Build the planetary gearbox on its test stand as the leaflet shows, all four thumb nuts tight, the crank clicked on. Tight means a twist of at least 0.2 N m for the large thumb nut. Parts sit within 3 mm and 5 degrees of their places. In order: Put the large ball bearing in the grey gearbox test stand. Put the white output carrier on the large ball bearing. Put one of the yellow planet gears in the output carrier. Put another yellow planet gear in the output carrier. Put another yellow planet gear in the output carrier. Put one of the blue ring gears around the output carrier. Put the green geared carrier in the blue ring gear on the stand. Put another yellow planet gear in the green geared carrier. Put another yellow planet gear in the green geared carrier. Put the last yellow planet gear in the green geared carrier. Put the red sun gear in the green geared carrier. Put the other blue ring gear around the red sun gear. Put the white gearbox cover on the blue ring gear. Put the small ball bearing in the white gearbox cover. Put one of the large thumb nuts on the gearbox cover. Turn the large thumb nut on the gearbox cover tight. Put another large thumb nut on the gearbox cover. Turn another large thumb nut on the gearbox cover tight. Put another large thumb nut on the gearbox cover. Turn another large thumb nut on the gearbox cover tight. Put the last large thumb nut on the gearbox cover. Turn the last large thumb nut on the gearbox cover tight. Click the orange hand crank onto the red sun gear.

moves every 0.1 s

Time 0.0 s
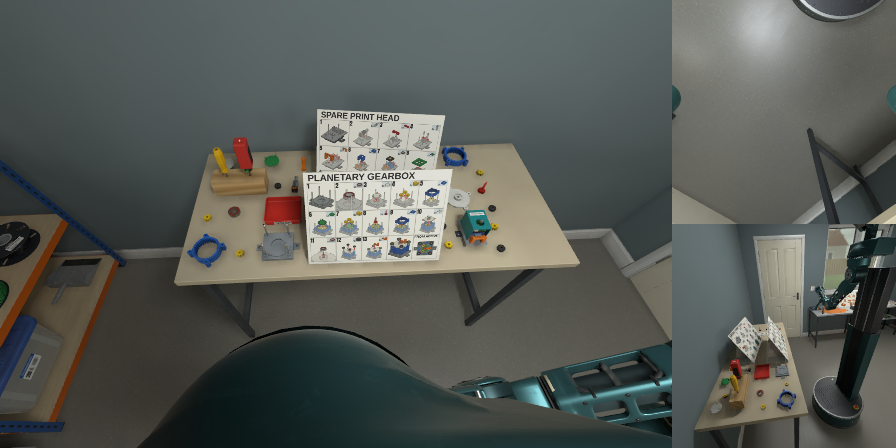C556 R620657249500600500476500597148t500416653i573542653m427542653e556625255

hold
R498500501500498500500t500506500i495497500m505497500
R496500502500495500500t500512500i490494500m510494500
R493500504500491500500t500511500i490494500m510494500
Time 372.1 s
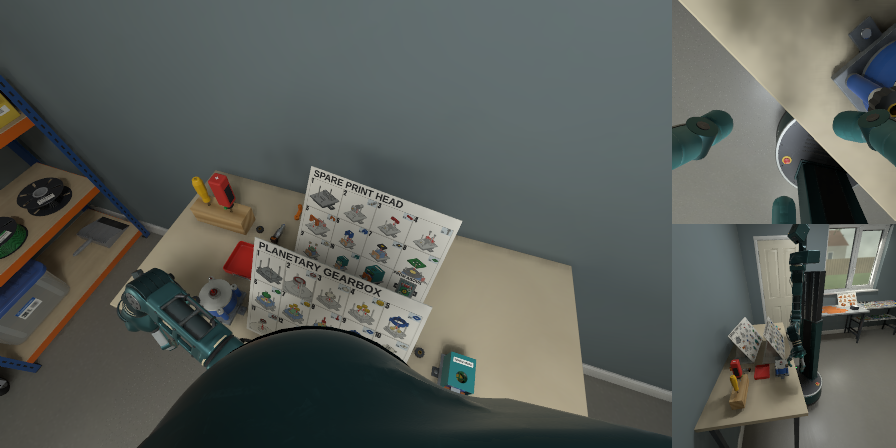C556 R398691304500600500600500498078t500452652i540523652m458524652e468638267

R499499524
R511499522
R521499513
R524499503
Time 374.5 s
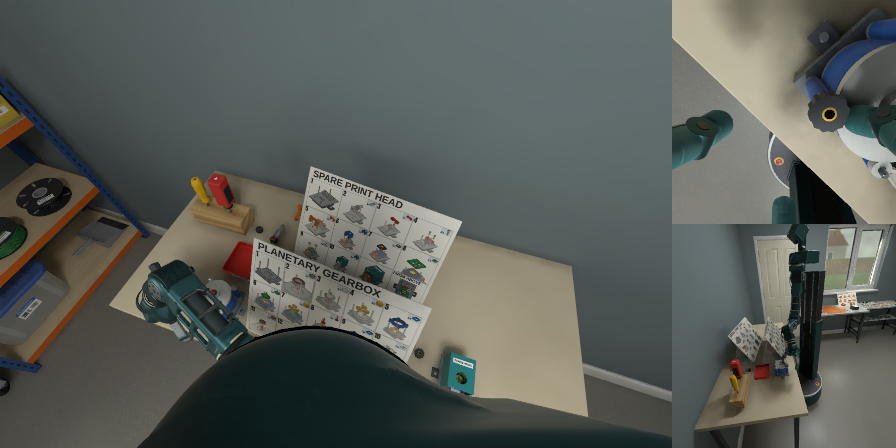C556 R405691307500600500600500498083t500452652i547527652m458524652e473640265

R478500484i493496500
R472501496i494497500
R476501510i499499500
R486500521i501501500
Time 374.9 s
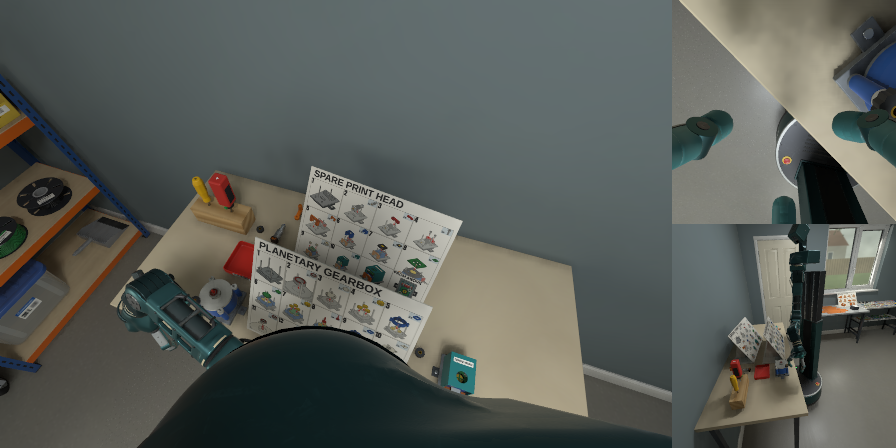C556 R397691305500600500600500498078t500452652i540523652m458524652e469638267

R500499525
R511499523
R520500513
R524499502
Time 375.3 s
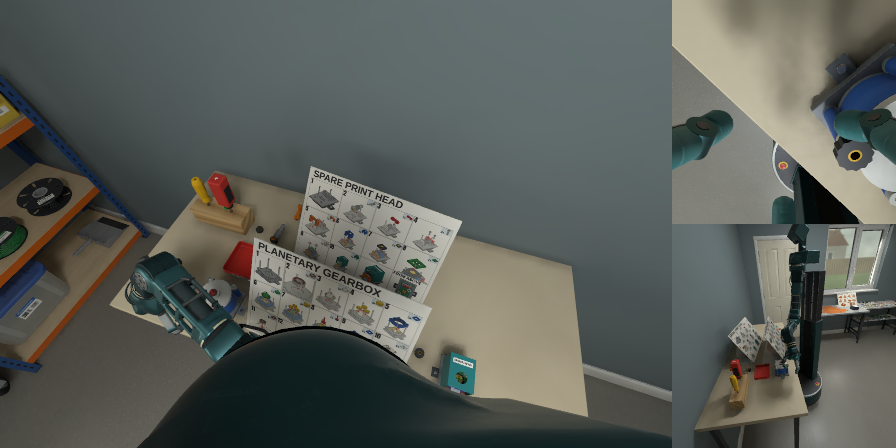C556 R399691314500600500600500498079t500452652i541524652m458524652e467636271

R523500489
R519501480
R513501479
R508500487i494497499
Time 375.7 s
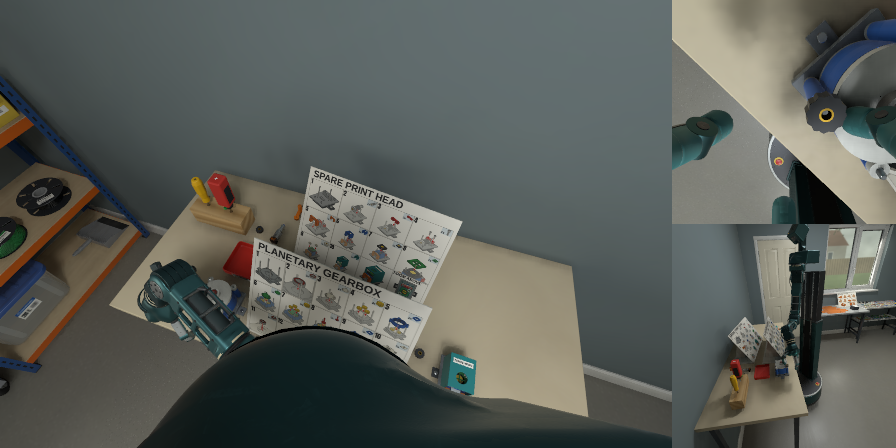C556 R406691308500600500600500498081t500452652i544525653m458524652e474641265

R504500502
R502501516i499499500
R495501521
R490500518
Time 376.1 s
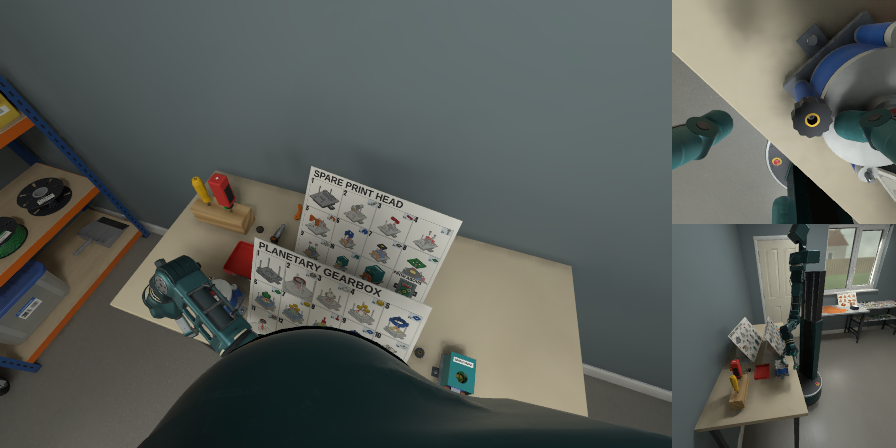C556 R407691313500600500600500498079t500452652i541524652m458524652e474640268

R491499509i501501500
hold
hold
R500500500
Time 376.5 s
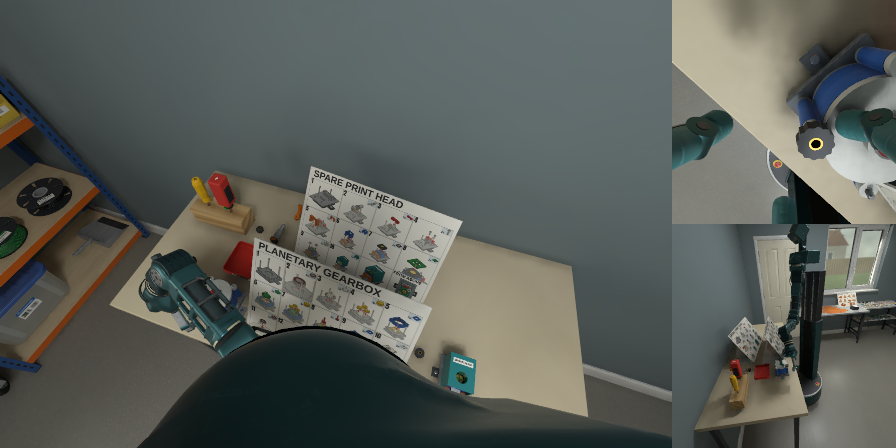C556 R405691315500600500600500498080t500452652i542524652m458524652e471638270

hold
R501500501t500503500i498499500m502499500
R503500504t500508500i493496500m507496500
R505500508t500512500i490494500m510494500
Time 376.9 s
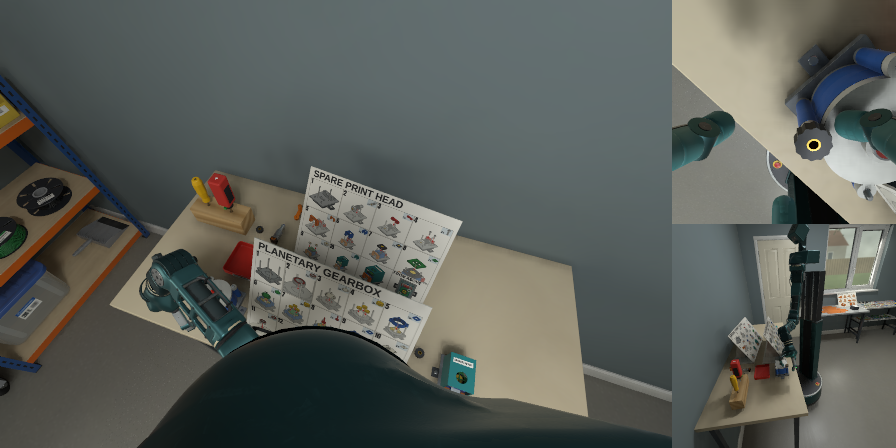C556 R405691315500600500600500498075t500455652i540523652m460523652e471638270

R506499510t500512500i490494500m510494500
R506500510t500512500i490494500m510494500
R505500508t500512500i490494500m510494500
R503500505t500505500i491495500m509495500
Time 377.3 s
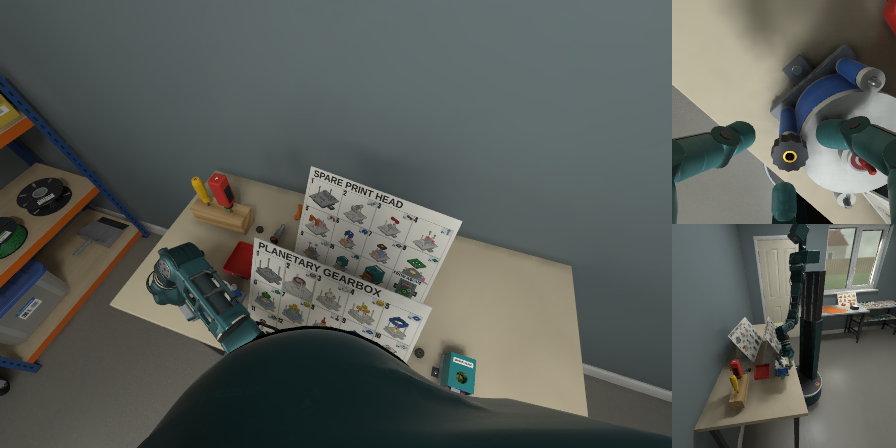C556 R408691319500600500600500498046t500470652i528516652m472516652e472638272

R502500503t500505500i496498500m504498500
R501500501500497500500i496498500m503498500
R501500500500482500500t500504499i497498499m503498499
R500500500500467500500t500501500i499499500m501499500
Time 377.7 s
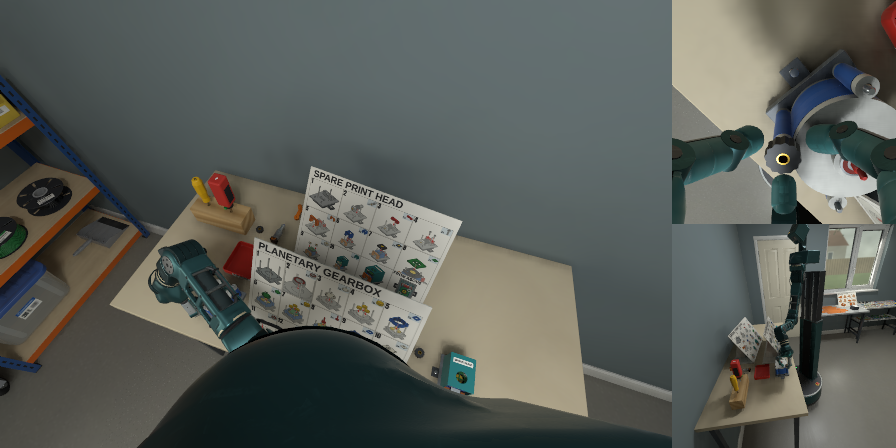C556 R408691320500600500600500508034t500475652i522513652m478513652e471637274

R500500501500459500500t500504499i496498499m504498499
R500500501500457500500t500507497i491495496m509495496
R499500500500457500500t500499501i500500501m500500501
R500499500500457500500
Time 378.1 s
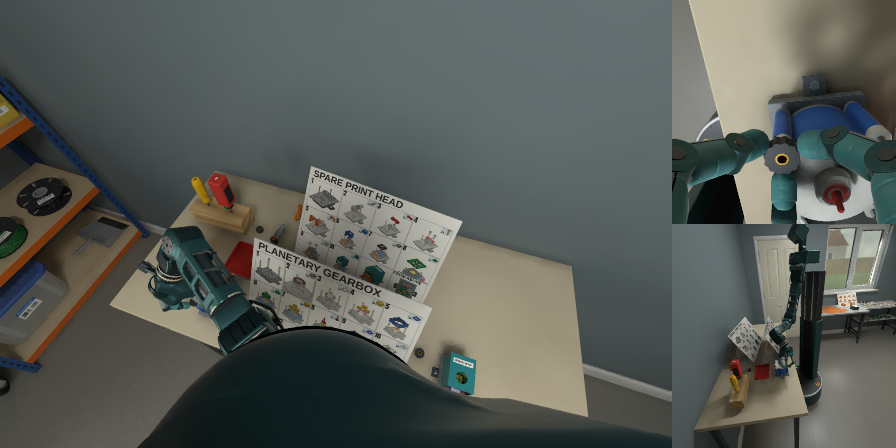C556 R408691320500600501577500564024t500479651i517510650m483510650e466631282

R500499500499457500500t500495502i505503503m495503503
R500499500499459500500t500498501m498501501
R500499500500474500500t500499500i501501500
R499500500500490500500
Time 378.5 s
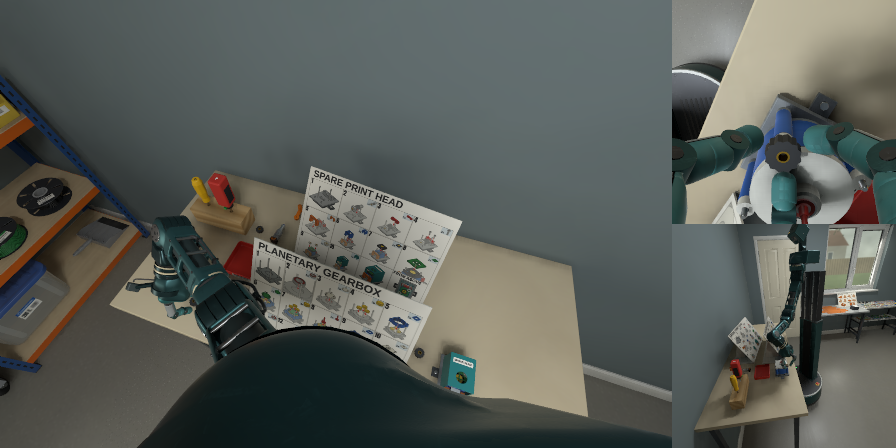C556 R408691320499600500536500593033t500475653i521512653m479512653e459622289

R500500500
hold
Rt500504500i497498500m503498500
R500500500500502500500t500506500i495497500m505497500
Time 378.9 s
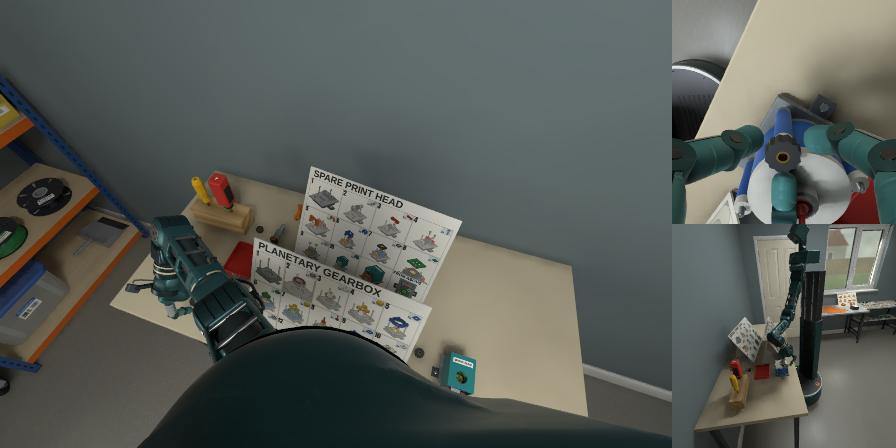C556 R408691320500600500532500595032t500475653i521512653m479512653e458622289

R500501500500504500500t500506500
R500500500500505500500t500506500i495497500m505497500
R500500501500510500500t500501500i495497500m505497500
R500500501500527500500t500503499i498499499m502499499
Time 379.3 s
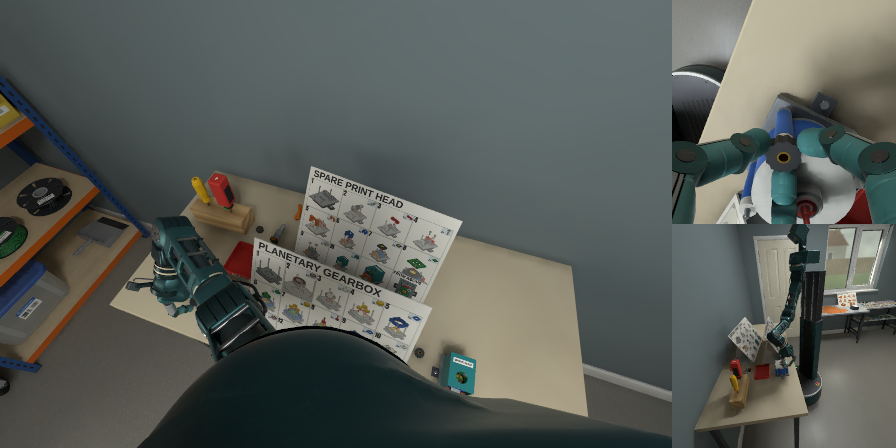C556 R408691320500600500540500591022t500480654i517510653m483510654e459623289

R500501501500546500500t500508496i493496495m508495495
R500501500500556500500t500513494i487493493m514492492
R500500500500558500500t500515493i484491491m517490490
R500500500501557500500
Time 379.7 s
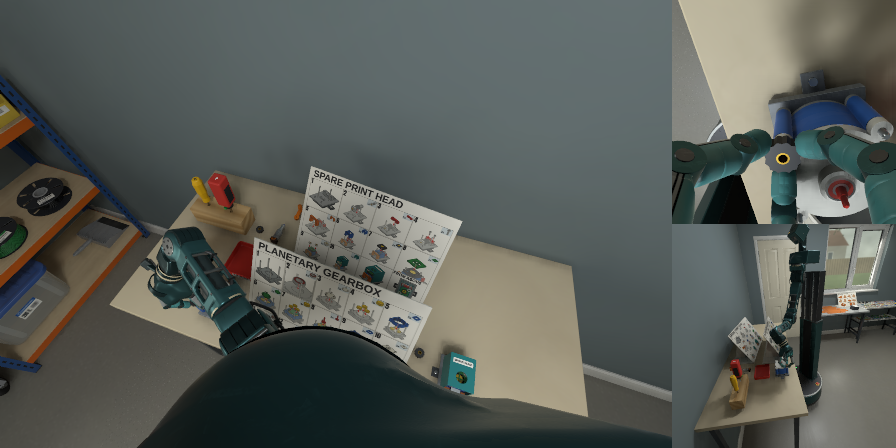C556 R408691320501600499591500541020t500481653i515509652m484509652e468633279

R500500500501557500500
R500500500501558500500
R500499500501554501500
R500499501501534501500
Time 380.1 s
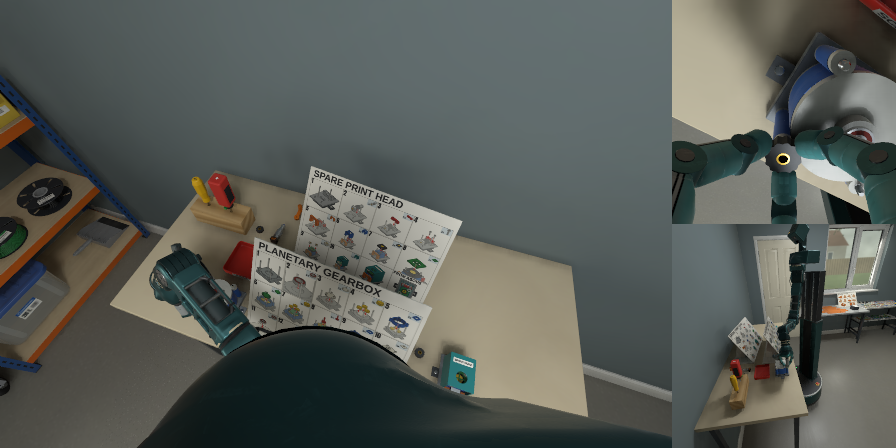C556 R408691320501600500595499470020t500481653i515509652m484509652e473639269

R500499501500513501500
R500499501500502500500
hold
Rt500510495i489493494m513492493
